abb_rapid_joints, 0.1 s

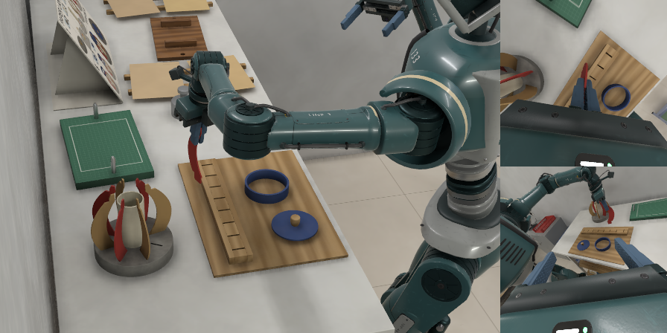R joints 19 34 22 129 -67 97 -14, 330 -193 347, 14 93 -34, 96 -21 -19, 110. L joints 94 45 -98 93 -92 72 25, 543 209 176, 21 -10 -97, -40 -92 0, 3. Torso joints 466. Base. Camera -306 1463 1161, 40 -71 -57, -86 -51 3
T_ROB_R: MoveAbsJ [19.0,34.4,21.7,129.2,-66.8,96.9,-14.5], vmax, fine, tool0;
T_ROB_R: g_MoveTo 110.0;
T_ROB_L: MoveAbsJ [94.3,45.1,-98.3,92.7,-92.5,72.4,24.7], vmax, fine, tool0;
T_ROB_L: g_MoveTo 2.6;
Set_torso [465.9];
Set_base [0.0,0.0,0.0];

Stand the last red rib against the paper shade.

T_ROB_L: MoveAbsJ [92.8,51.2,-96.2,92.7,-87.0,72.7,-5.1], vmax, fine, tool0;
T_ROB_L: g_MoveTo 0.0;
Set_base [0.0,0.1,0.0];
